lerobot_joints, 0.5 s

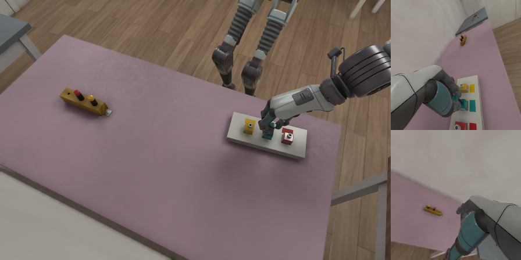R joints 105 64 -40 124 -106 102 -132, 625 -309 409, 0 0 -100, 100 0 0, 119, tips 21 -14 152, 30 130 154, 6 130 155. L joints 136 82 -122 115 96 -36 -17, 630 382 84, 4 -2 -100, -73 68 -4, 6, tips 21 -46 153, 34 -72 154, 9 -73 154. Torso joints 409. Camera 1023 396 648, -37 -29 -88, -60 80 -1
{"right_j1.pos": 104.7, "right_j2.pos": 64.3, "right_j3.pos": -40.3, "right_j4.pos": 123.6, "right_j5.pos": -106.3, "right_j6.pos": 101.6, "right_j7.pos": -131.5, "right_grip.pos": 100, "right_thumb_x.pos": 21.3, "right_thumb_y.pos": -13.6, "right_thumb_z.pos": 151.9, "right_index_x.pos": 29.9, "right_index_y.pos": 129.6, "right_index_z.pos": 153.6, "right_middle_x.pos": 5.8, "right_middle_y.pos": 130.3, "right_middle_z.pos": 154.5, "left_j1.pos": 135.7, "left_j2.pos": 82.3, "left_j3.pos": -121.8, "left_j4.pos": 114.9, "left_j5.pos": 95.7, "left_j6.pos": -36.2, "left_j7.pos": -16.9, "left_grip.pos": 5, "left_thumb_x.pos": 20.8, "left_thumb_y.pos": -45.5, "left_thumb_z.pos": 152.7, "left_index_x.pos": 33.7, "left_index_y.pos": -72.0, "left_index_z.pos": 154.2, "left_middle_x.pos": 8.5, "left_middle_y.pos": -72.6, "left_middle_z.pos": 154.1, "t1.pos": 409.5}

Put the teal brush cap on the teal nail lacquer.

{"right_j1.pos": 104.9, "right_j2.pos": 64.2, "right_j3.pos": -40.3, "right_j4.pos": 123.5, "right_j5.pos": -106.3, "right_j6.pos": 101.8, "right_j7.pos": -131.6, "right_grip.pos": 100, "right_thumb_x.pos": 21.2, "right_thumb_y.pos": -13.5, "right_thumb_z.pos": 151.9, "right_index_x.pos": 30.0, "right_index_y.pos": 129.5, "right_index_z.pos": 153.6, "right_middle_x.pos": 5.7, "right_middle_y.pos": 130.2, "right_middle_z.pos": 154.5, "left_j1.pos": 125.2, "left_j2.pos": 75.0, "left_j3.pos": -110.3, "left_j4.pos": 100.8, "left_j5.pos": 127.6, "left_j6.pos": -57.3, "left_j7.pos": -73.1, "left_grip.pos": 0, "left_thumb_x.pos": 22.9, "left_thumb_y.pos": -61.2, "left_thumb_z.pos": 147.6, "left_index_x.pos": 31.8, "left_index_y.pos": -62.8, "left_index_z.pos": 151.1, "left_middle_x.pos": 8.2, "left_middle_y.pos": -64.3, "left_middle_z.pos": 150.5, "t1.pos": 408.2}
